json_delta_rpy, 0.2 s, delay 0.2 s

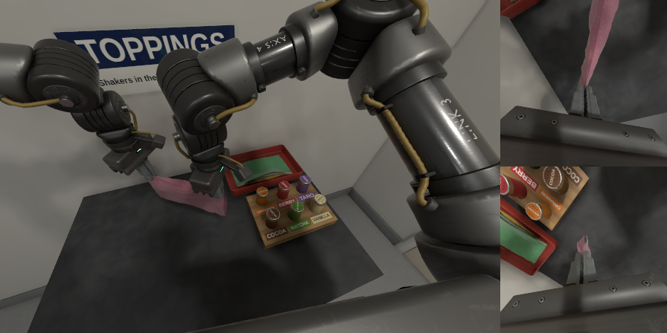R 402 32 197, 4 -2 -100, -91 42 -5, 3. L 496 231 196, 5 -2 -100, -91 42 -5, 3. Base. Head -9 46. Camera 130 -12 568, 69 -11 -72, -15 -99 0

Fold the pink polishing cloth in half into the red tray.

{"right": {"position": {"x": 25.8, "y": -9.9, "z": 1.6}, "rotation": {"roll": -0.5, "pitch": -1.0, "yaw": 3.3}, "grip": 0.00}, "left": {"position": {"x": 14.9, "y": -5.9, "z": 1.6}, "rotation": {"roll": -0.2, "pitch": -1.1, "yaw": 3.0}, "grip": 0.00}}
